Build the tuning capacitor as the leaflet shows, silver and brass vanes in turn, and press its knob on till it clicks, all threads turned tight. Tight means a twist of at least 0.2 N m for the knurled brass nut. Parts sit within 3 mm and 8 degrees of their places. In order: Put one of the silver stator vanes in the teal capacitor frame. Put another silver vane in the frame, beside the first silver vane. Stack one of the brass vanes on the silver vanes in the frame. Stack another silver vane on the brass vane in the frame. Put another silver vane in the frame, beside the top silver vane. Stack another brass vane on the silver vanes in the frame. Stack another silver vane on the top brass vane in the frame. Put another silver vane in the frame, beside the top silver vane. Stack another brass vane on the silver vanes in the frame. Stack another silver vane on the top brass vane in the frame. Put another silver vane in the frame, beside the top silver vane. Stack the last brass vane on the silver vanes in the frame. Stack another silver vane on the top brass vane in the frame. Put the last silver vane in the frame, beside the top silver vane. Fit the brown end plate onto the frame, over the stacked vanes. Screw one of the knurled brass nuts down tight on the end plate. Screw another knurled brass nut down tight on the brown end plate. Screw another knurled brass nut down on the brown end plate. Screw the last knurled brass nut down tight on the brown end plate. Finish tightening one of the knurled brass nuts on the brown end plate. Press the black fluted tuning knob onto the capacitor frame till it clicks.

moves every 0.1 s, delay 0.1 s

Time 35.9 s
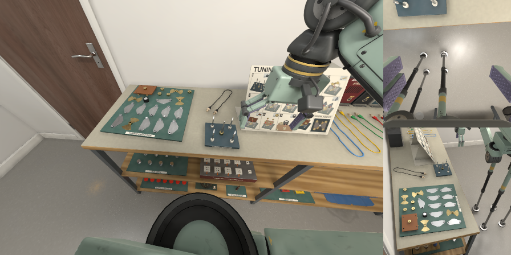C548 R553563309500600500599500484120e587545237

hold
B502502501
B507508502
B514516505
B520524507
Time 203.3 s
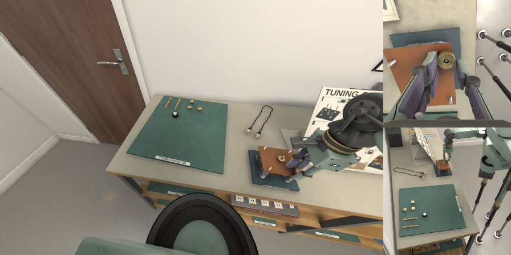C548 R589599291500600500471500404028e575547202

R507500502
R488500508
R475500509
R479500504
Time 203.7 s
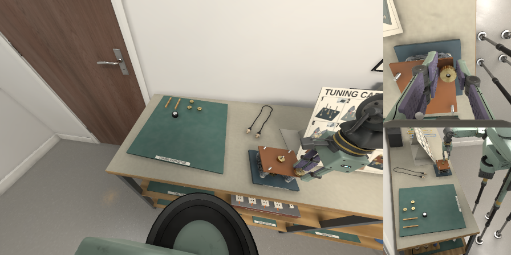C548 R589599292500600499471499404028e576546204

R493500498
R513500492
R525500491
R521500495
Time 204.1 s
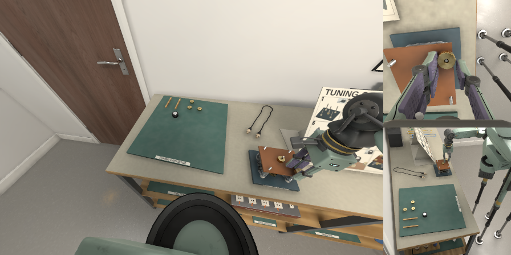C548 R589598291500600500471500404028e576547202

R507500502
R488500508
R475500509
R479500504
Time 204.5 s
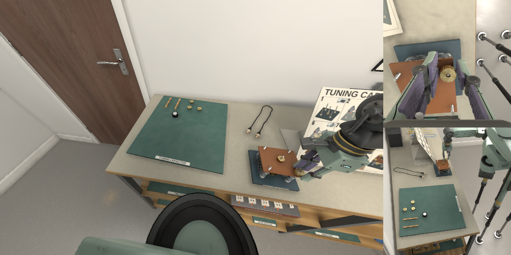C548 R589599292500600499471499404028e576546204

R492500498
R506500495
R513500496
R510500497
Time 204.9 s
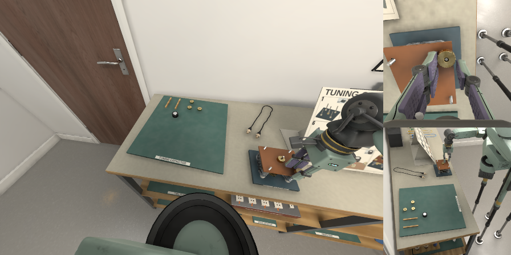C548 R587598292500600500471500404028e576547203

R504500499
hold
hold
R507500497e498498497
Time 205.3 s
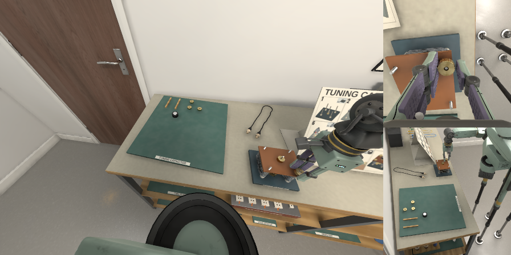C548 R589598291500600500471500404027e576547203

R513500494
R512500497
R504500503
R487500508
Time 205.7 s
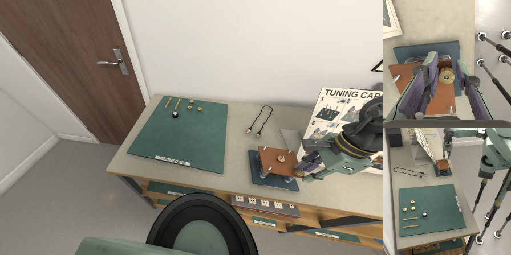C548 R593599291500600500471500404027e576547203

R475500509
R479500504
R493500498
R512500492
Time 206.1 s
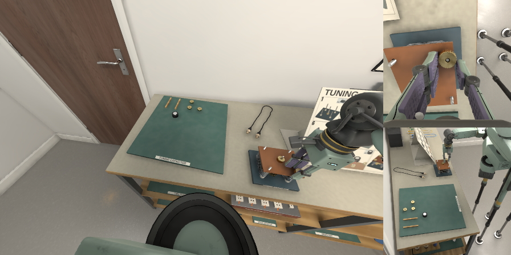C548 R586599292500600500471500404028e576546203

R525500491
R521500495
R507500502
R488500508
